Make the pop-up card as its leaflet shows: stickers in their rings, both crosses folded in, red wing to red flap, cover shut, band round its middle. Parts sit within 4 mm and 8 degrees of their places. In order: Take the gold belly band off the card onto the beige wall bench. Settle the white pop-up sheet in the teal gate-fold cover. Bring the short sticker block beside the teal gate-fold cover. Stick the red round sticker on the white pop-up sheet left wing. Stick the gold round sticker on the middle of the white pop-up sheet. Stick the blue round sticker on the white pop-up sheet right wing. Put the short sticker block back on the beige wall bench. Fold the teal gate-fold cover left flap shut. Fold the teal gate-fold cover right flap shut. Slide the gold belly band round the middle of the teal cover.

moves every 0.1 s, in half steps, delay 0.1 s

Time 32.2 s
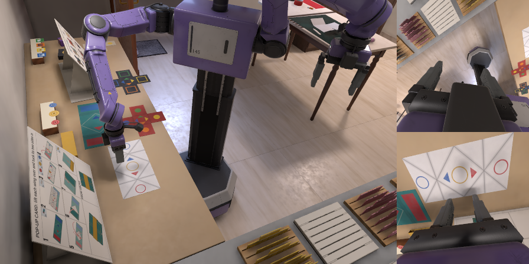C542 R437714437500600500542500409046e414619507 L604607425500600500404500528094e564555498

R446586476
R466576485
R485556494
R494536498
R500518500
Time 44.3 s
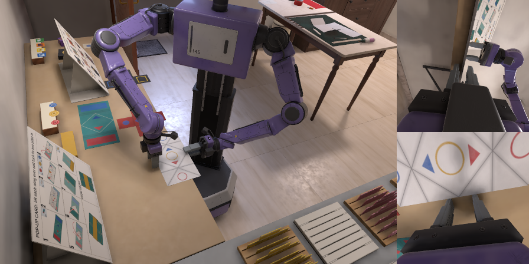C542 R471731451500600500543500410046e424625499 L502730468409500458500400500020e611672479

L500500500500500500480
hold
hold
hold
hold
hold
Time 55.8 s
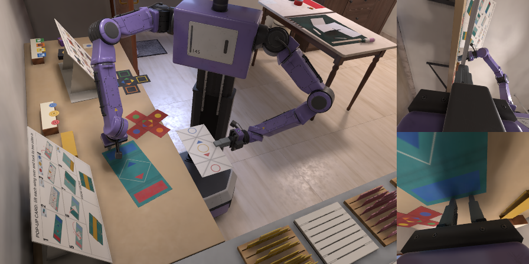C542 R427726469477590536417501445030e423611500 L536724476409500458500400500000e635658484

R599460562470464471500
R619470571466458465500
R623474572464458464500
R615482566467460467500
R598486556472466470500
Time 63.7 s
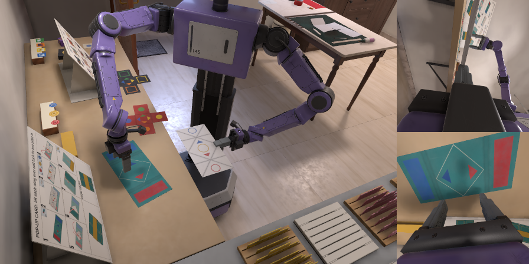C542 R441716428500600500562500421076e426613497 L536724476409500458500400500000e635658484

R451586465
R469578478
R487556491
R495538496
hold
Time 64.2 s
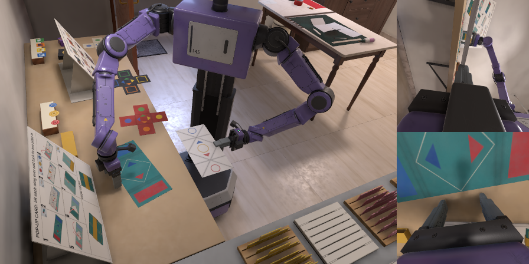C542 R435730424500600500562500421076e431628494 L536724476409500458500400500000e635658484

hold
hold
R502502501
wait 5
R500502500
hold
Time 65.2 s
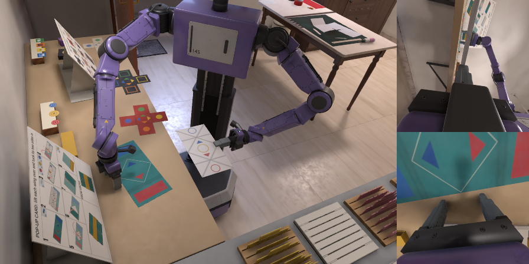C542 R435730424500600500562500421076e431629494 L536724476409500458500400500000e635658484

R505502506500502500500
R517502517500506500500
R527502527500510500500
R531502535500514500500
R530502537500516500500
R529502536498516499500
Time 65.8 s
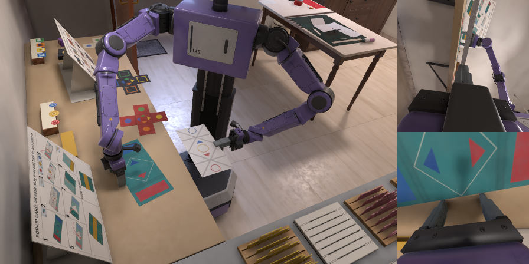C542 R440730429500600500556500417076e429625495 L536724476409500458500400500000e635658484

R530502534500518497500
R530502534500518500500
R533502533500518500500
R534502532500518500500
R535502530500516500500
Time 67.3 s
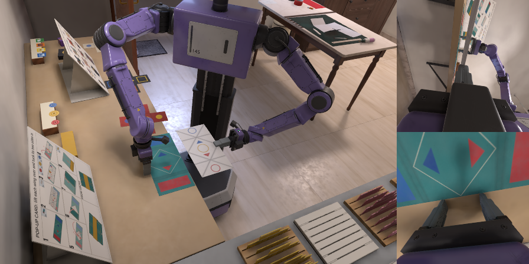C542 R464730445500600499541499409076e430616494 L536724476409500458500400500000e635658484

R544502517500496500500
R537502514500496500500
R521502508
hold
hold
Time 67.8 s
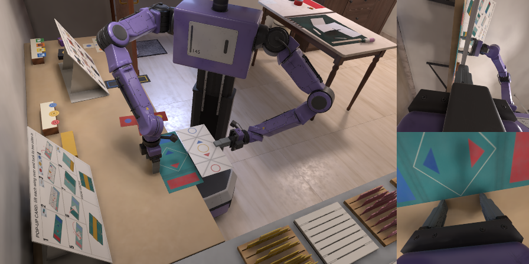C542 R471730447500600500543500410076e433616493 L536724476409500458500400500000e635658484

hold
R500502500
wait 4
R508472503498500499460
R517442507498500499460
R534414515498500499460
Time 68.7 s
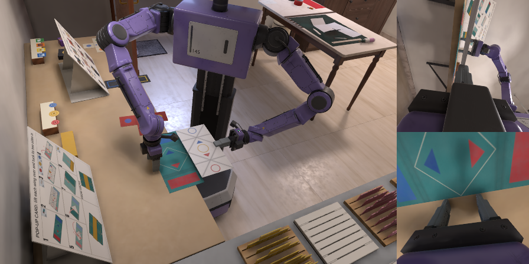C542 R472727448500600499543499410036e432613493 L536724476409500458500400500000e635658484

R548410525500500500464
R552420528
R545436523
R528460513
hold
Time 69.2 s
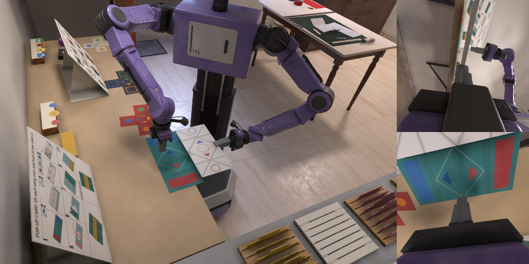C542 R481711453500600499543499410000e433601495 L536724476409500458500400500000e635658484

hold
hold
hold
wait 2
L467498488502500494500
L432494475504500491500
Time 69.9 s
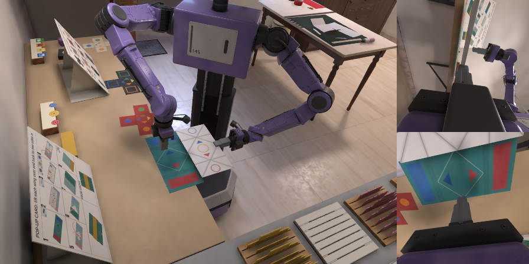C542 R482710453500600500543500410000e433601495 L536724476409500458500400500000e634658484

L397490462508500486500
L384492458509500484500e453518469
L391494460508500486500e451522472
L404500465505500489500
L420504467
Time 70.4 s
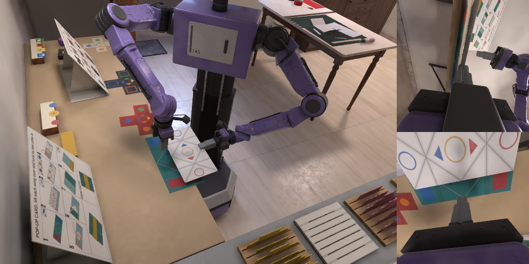C542 R481711453500600500543500410000e433601495 L514723468410510458491401495000e624662478

L432506471501500496500
L454504479
hold
hold
hold
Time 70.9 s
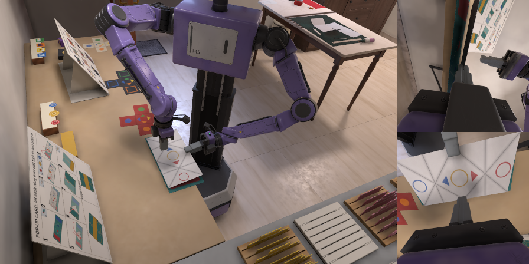C542 R481710453500600500543500410000e433601495 L503724463410513458488401494000e617665475

hold
hold
hold
hold
R483530493 L500504500
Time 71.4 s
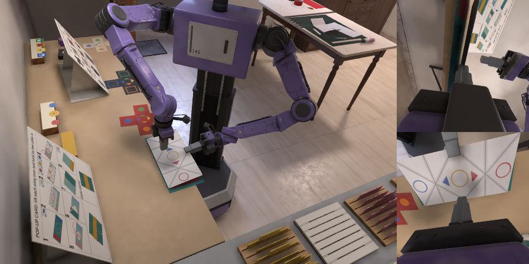C542 R481710453500600500543500410000e433601495 L503724463410513458488401494000e618665475

R465560484 L502508501
R454588479 L502512501
R454594479 L500512500
R468578487
R485554494
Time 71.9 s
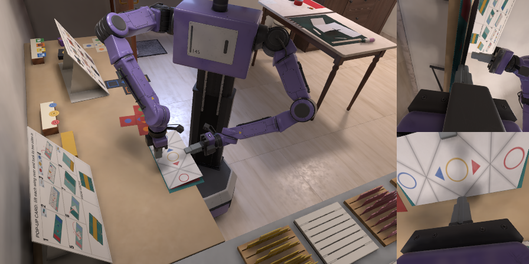C542 R474726449500600500543500410000e433613493 L503726463410513458488401494000e617665475

R496528499
hold
R500502500
hold
hold
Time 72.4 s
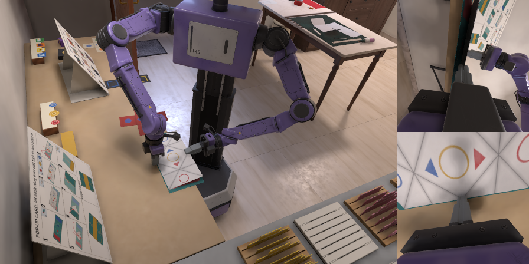C542 R473730449500600500543500410000e433615493 L504726463410513458488401494000e617665475

L500500500
R500502500
R500504500
hold
R500504500
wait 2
L500500500500500500513
R500506500
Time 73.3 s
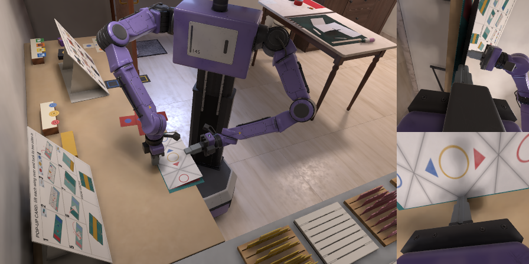C542 R473730449500600500543499410000e433615493 L504726463410513458488401494003e617665475

R500504500
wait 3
L503500502
R500502500 L511500505
L519502508
R500504500 L523502509
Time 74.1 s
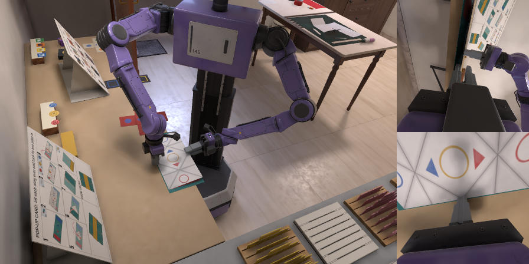C542 R473730449500600500543500410000e433615493 L505726464410513458488401494013e618665475

L528504513499500502500
L535506516498500503500
L539516518495500511500e513508519
R500502500 L537524517490500520500e500522524
L528526513489500522500
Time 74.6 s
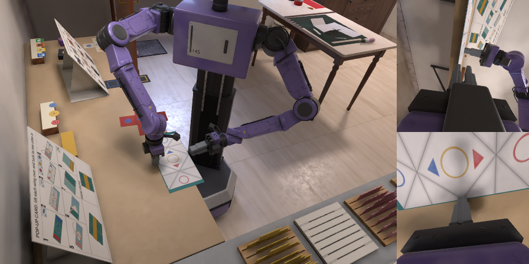C542 R473730449500600500543499410000e433615493 L511728467410509457492400496013e621666478

L516516509494500515500
R500504500
hold
hold
R500502500
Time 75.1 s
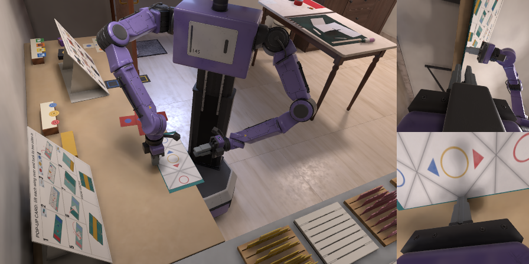C542 R473730449500600500543499410000e433615493 L514730469410500457500400500013e619668480

hold
R500504500
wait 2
R469486512500520500500
R436470523500538500540
R396464538500550500540
R374470547500550500540 L499500502
R360480554501548498540
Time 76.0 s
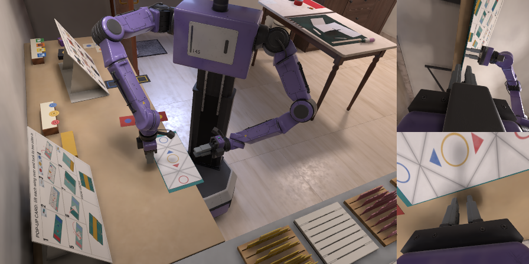C542 R459725454500600499520499402046e422610500 L514730468410500457500400500013e619668480

R357482554501548498538
R357484554503546500500
R357484554502546501500e436480592
R357484554502546501500
R357484554500546500500
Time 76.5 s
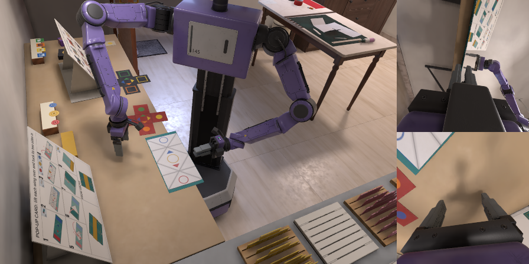C542 R431722465501600499488500401084e406606520 L514730468410500457500400500013e619668480

R357484554502546501500
R355486553502546501500
R354486555502548501500
R354484555502548501500
R354484555502548501500
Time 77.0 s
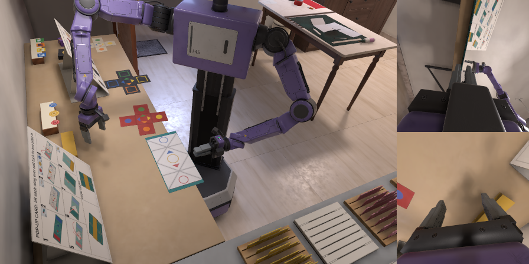C542 R397718477501600499452500412084e398607540 L514730468410500457500400500013e619668480

R354484555502548501500
R355484553502550501500
R355484553502550501500
R354486555502552501500
R360492554500552503500
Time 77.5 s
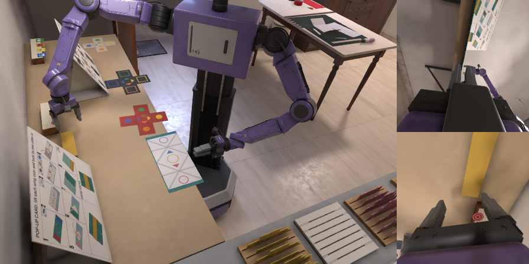C542 R369715488501600500426501433084e395611551 L514730468410500457500400500013e619668480

R380508546500546503500
R408522535500538503500
R445522517500524500500
hold
R493504500499502502500
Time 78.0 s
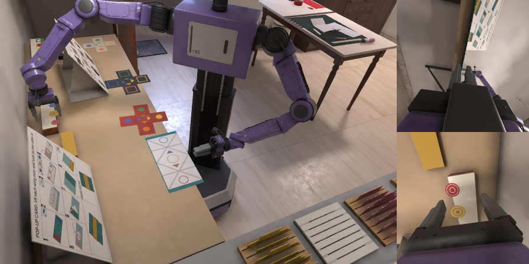C542 R348717496501600500410501457084e395616547 L514730468410500457500400500013e619668480

R500500500
hold
hold
hold
hold
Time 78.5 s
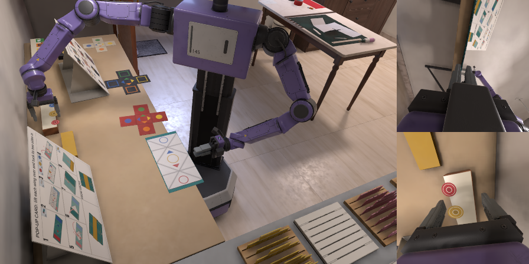C542 R348718496500600499410500457084e395616548 L514730468410500457500400500013e619668480

hold
R500514500
R500526500
R500538500
R501538498
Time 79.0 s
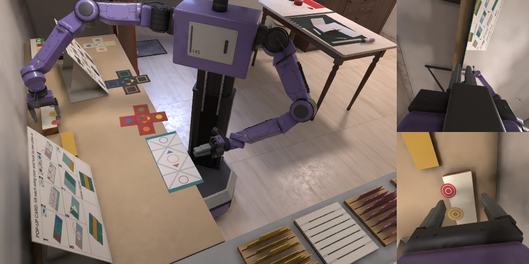C542 R348722496500600500410500457084e395618546 L514730468410500457500400500013e619668480

R501526498
R500512500
R500502500500502500500
R502500501500502500460
R500500500500500500460
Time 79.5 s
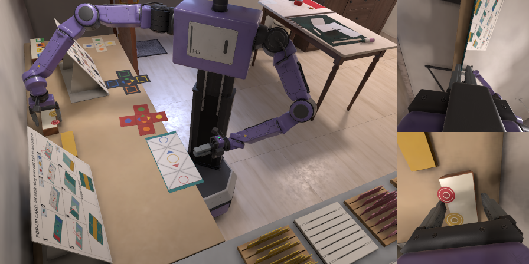C542 R348725496500600500409500458079e396620544 L514730468410500457500400500013e619668480

R500500500500500500460
R500500500500500500490
R500500500500500500490
R500500500500500500490
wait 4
R505466496
R513434492e496460529
R534414477e498444533
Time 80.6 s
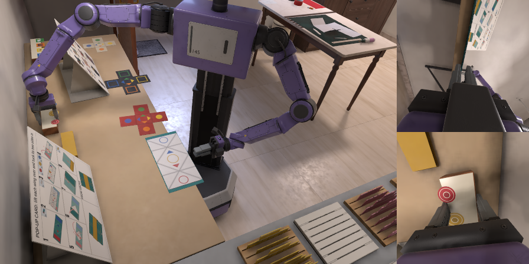C542 R348721495500600499409500458060e395617546 L514730468410500457500400500013e619668480

R559420463e501448526
R581444450
R589466441
R595486438
R596494436
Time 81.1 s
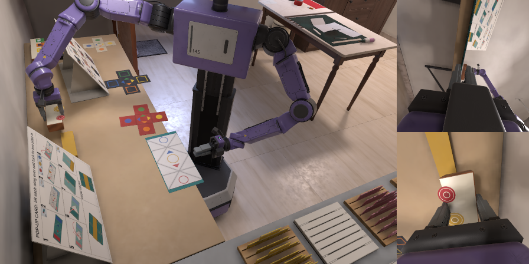C542 R364710485500600500409500458060e396609548 L514730468410500457500400500013e619668480

R597496437
R599494438
R599496438
R599496438
R597496437
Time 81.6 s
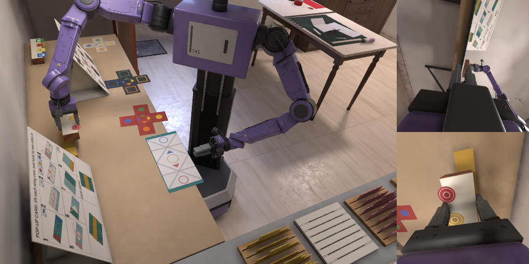C542 R385710472500600500409500458060e399605538 L514730468410500457500400500013e619668480

R597498437
R596496439
R598498440
R599498438
R596502439500498500500
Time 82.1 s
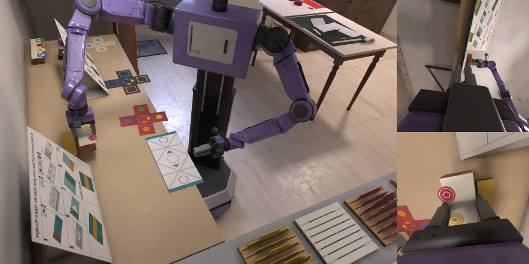C542 R406710458500600500409500458060e404603525 L514730468410500457500400500013e619668480

R592516441
R584532445e544518426
R564554460
R540566475
R517558490
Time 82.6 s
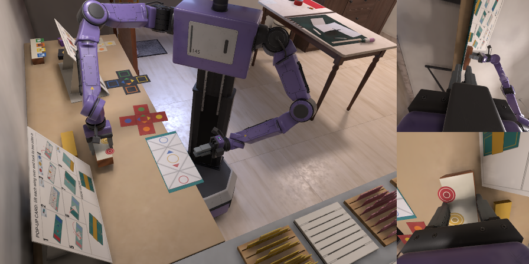C542 R422718448500600500410500457060e412608511 L514730468410500457500400500013e619668480

R504538498
R499520502
R499514502
hold
hold
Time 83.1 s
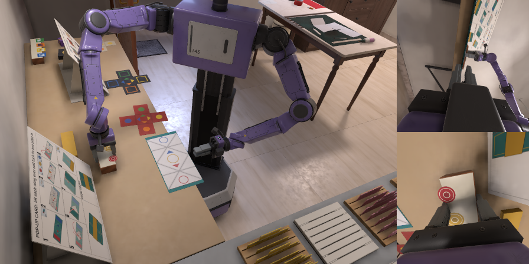C542 R423724447500600499410500457060e413612508 L514730468410500457500400500013e619668480

hold
hold
R500500503500500500518
hold
hold
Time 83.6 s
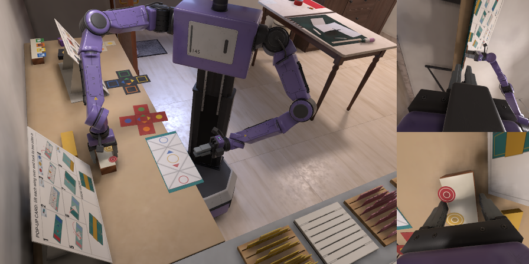C542 R423724447500600499410500457078e413612508 L514730468410500457500400500013e619668480

hold
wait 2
R500488500
R500466500
R500450500
R500444500
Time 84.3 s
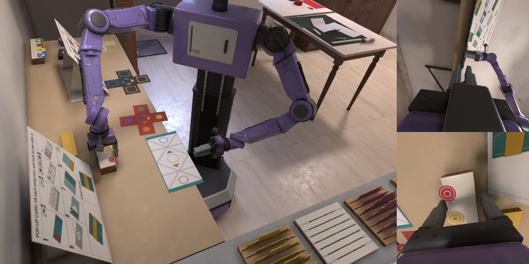C542 R423722447500600499410500457078e413610510 L514730468410500457500400500013e619668480

R502456501
R500474500
R500490500
hold
hold
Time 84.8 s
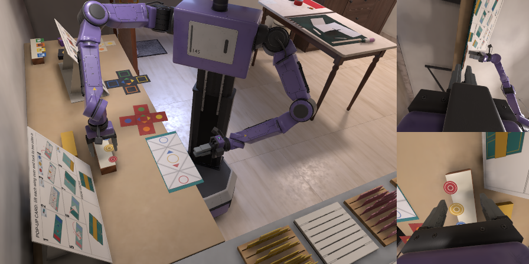C542 R423715447500600499410500457078e412606512 L514730468410500457500400500013e619668480

hold
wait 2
Re496508502
Re486520512
Re476534522
Re472544529
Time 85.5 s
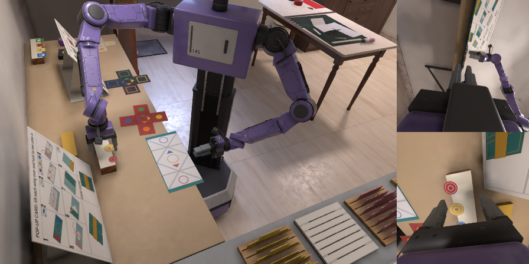C542 R423715447500600500410500457078e410609513 L514730468410500457500400500013e619668480

Re472554529
Re474556528
R498498499e482544522
Re489526515
hold
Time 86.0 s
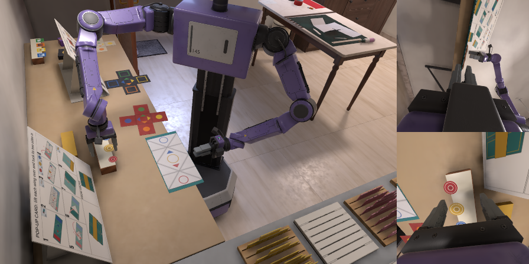C542 R423715447500600500410500457078e405618519 L514730468410500457500400500013e619668480

R500500500
hold
hold
R518502498487502535460 L496500499500500500511
R538500498471502568460e527468463 L491500496
R562494496458500593460e557464425 L481498492
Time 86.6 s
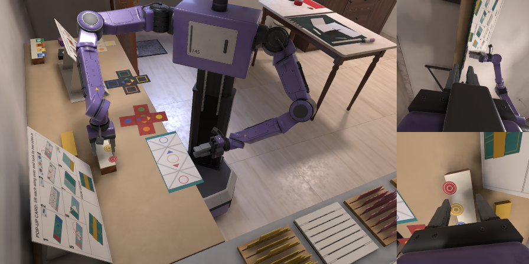C542 R425715447484599494411483458038e407616517 L513730468410500457500400500024e619668480

R569486493452498601500 L475498487
R570482492451498598500 L467498484
R562482493454498590500 L465502484
R544486494467498563500 L463500483
R524490498 L467498484
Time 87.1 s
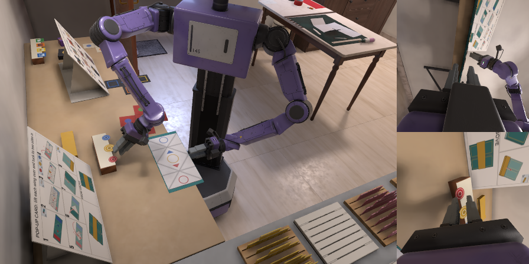C542 R438712446429562467444421473020e432614494 L507730465410500457500400500024e614670478

L475498490
hold
R500500500
L500500500500500500476
hold
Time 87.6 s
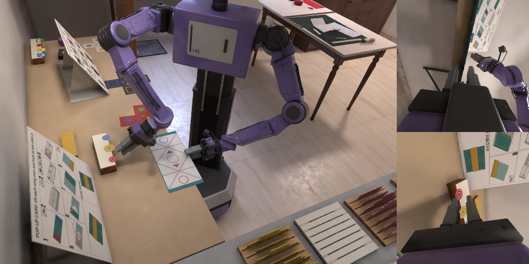C542 R439712446426557465448418476020e435614492 L504730464410500457500400500006e611670477

hold
hold
hold
L500500500
hold
hold
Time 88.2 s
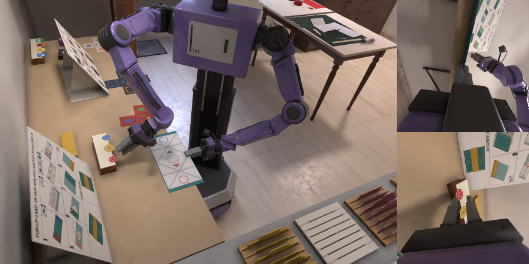C542 R439712446426557465448418475020e435614492 L504730464410500457500400500001e611670477

R494520498
R488540496
R482550494
R483542493
R481526492
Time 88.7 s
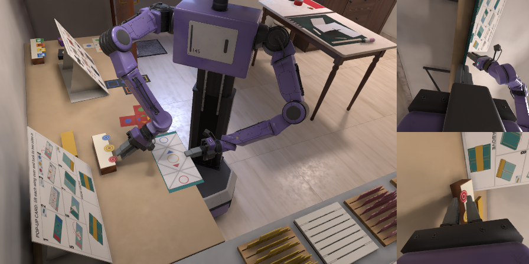C542 R436719445426557465448418476020e435620491 L504730464410500457500400500001e611670477

R483512493
R483502493
R485496494
R489490495
R495484496
